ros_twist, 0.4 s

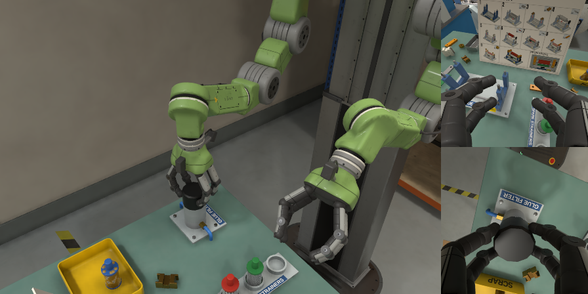R 503 -103 969, 0 0 -100, -25 97 0, 39, tips 19 -27 146, 18 27 146, -18 28 146, -18 -28 146. L 534 222 1096, 82 8 -57, 10 -99 0, 53, tips 18 35 146, 18 -34 146, -18 -35 147, -18 35 147. Base. Camera 957 464 1679, -54 -57 -62, -72 69 0

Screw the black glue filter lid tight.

right_twist: {linear: {x: -0.001, y: -0.001, z: -0.001}, angular: {x: 0.00, y: 0.00, z: -2.12}}
right_gripper: {position: 0.023}
right_thumb: {thumb_x: 0.000, thumb_y: 0.000, thumb_z: 0.000}
right_index: {index_x: 0.003, index_y: 0.002, index_z: 0.000}
right_middle: {middle_x: 0.003, middle_y: 0.002, middle_z: 0.000}
right_ring: {ring_x: 0.003, ring_y: -0.005, ring_z: 0.000}
left_twist: {linear: {x: 0.000, y: 0.000, z: 0.000}, angular: {x: 0.00, y: 0.00, z: 0.00}}
left_gripper: {position: 0.053}
left_thumb: {thumb_x: 0.000, thumb_y: 0.000, thumb_z: 0.000}
left_index: {index_x: 0.000, index_y: 0.000, index_z: 0.000}
left_middle: {middle_x: 0.000, middle_y: 0.000, middle_z: 0.000}
left_ring: {ring_x: 0.000, ring_y: 0.000, ring_z: 0.000}
cmd_vel: {linear: {x: 0.000, y: 0.000}, angular: {z: 0.000}}
